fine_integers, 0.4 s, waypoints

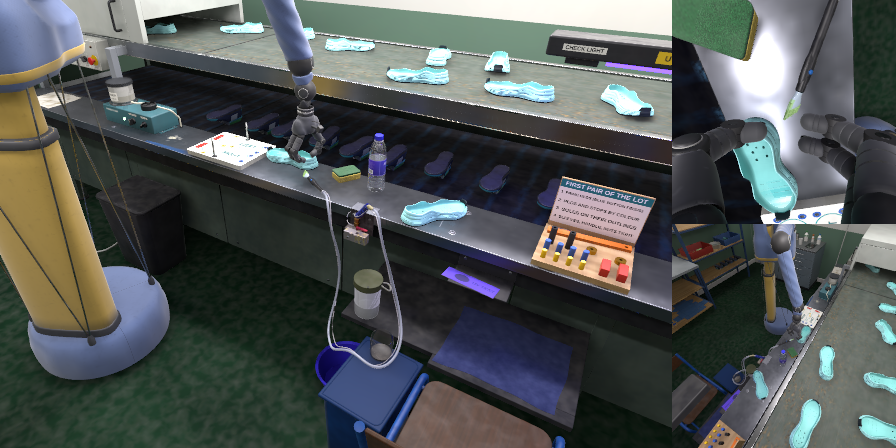R 186 -918 818, 0 1 -100, -71 70 0, 37, tips 0 -31 158, 15 28 160, -15 29 160. Base. Camera -1388 -1117 1562, 83 4 -55, 6 -100 1
18602,-91804,81762,-12135,28895,112,3733,0,-3142,15823,1517,2813,15984,-1517,2870,15977,0,0,0

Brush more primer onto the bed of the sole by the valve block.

12034,-95116,81881,-9204,29938,156,3239,0,-2837,15793,1517,2514,15934,-1517,2568,15927,-2,0,-1
